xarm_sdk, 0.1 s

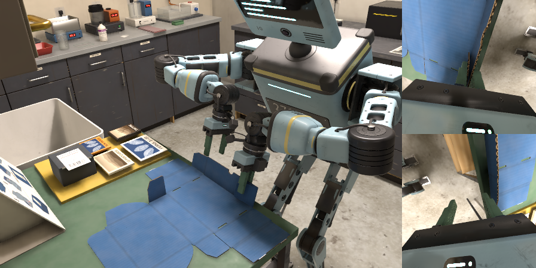R 377 -148 897, 29 -2 -96, 95 -7 29, 60. L 456 68 892, 31 -1 -95, -95 3 -31, 10. Base. Camera 1094 653 1562, -56 -68 -48, -75 66 -5
right.set_servo_cartesian([376.6, -147.6, 897.3, 163.1, -0.3, 86.0])
right.set_gripper_position(466)
left.set_servo_cartesian([456.3, 67.6, 892.4, -161.9, -0.3, -91.8])
left.set_gripper_position(78)
base.move(0.0, 0.0, 0.0)

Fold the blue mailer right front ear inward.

right.set_servo_cartesian([385.4, -153.0, 874.2, 162.4, 0.3, 87.5])
left.set_servo_cartesian([456.6, 68.0, 889.3, -162.2, 0.1, -91.8])
left.set_gripper_position(46)
